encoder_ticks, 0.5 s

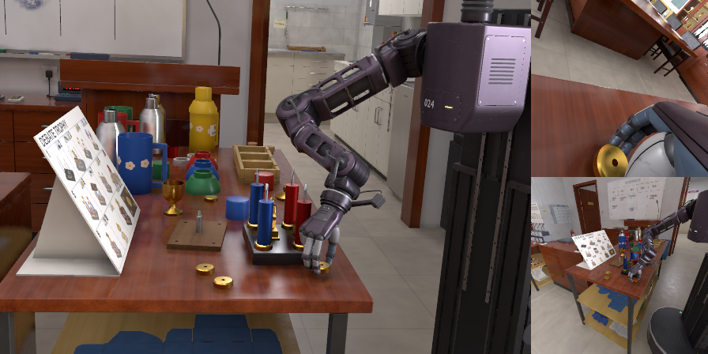R joints 58 24 -103 109 16 -68 81, 411 40 781, 0 0 -100, 92 40 0, 31, tips 13 16 104, 20 60 105, 5 59 105, -8 34 49, -18 33 44. Torso joints 682. Base. Camera 1051 1065 1245, -43 -87 -23, -90 43 5
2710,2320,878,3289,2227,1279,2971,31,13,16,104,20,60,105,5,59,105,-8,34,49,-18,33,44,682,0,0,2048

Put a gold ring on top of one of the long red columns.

2846,2357,916,3427,2386,1234,2900,16,12,26,103,20,56,104,5,54,104,-8,35,47,-18,34,43,682,0,0,2048
